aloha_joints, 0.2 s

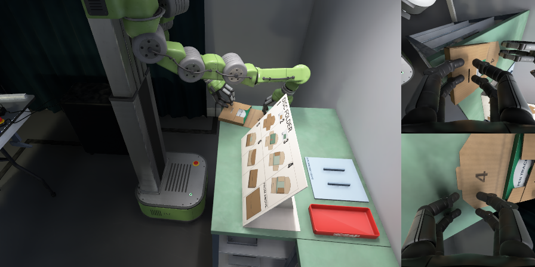R joints -18 51 12 20 148 124 -8, 565 13 842, -33 9 -94, -90 27 34, 30, tips 18 -23 146, 18 23 147, -18 22 146, -18 -22 146. L joints -39 -47 24 126 142 75 4, 359 56 863, 65 -19 -74, 71 -21 67, 14, tips 18 15 147, 18 -15 147, -18 -15 147, -18 15 147. Torso joints 713. Base. Camera 370 -1000 1677, -11 70 -70, 99 12 -4
[-0.684, -0.821, 0.414, 2.203, 2.480, 1.313, 0.066, 0.11, 0.018, 0.015, 0.147, 0.018, -0.015, 0.147, -0.018, -0.015, 0.147, -0.018, 0.015, 0.147, -0.318, 0.898, 0.206, 0.348, 2.579, 2.171, -0.146, 0.24, 0.018, -0.023, 0.146, 0.018, 0.023, 0.147, -0.018, 0.022, 0.146, -0.018, -0.022, 0.146, 0.713, 0.000, 0.000, 0.000]

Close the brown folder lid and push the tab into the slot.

[-0.682, -0.817, 0.405, 2.192, 2.483, 1.300, 0.073, 0.20, 0.018, 0.015, 0.147, 0.018, -0.026, 0.149, -0.018, -0.027, 0.150, -0.018, 0.015, 0.147, -0.322, 0.859, 0.234, 0.369, 2.585, 2.180, -0.142, 0.24, 0.018, -0.024, 0.147, 0.018, 0.023, 0.147, -0.018, 0.023, 0.146, -0.018, -0.023, 0.146, 0.712, 0.000, 0.000, 0.000]
